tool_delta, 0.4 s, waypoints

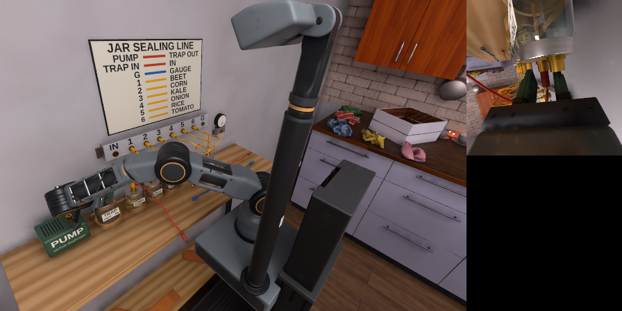R -412 614 647, 16 55 82, -98 0 19, 30. Base. Camera 757, 5 53 85, 99 -10 0

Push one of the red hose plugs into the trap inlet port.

R498498472500500500501 B500500500
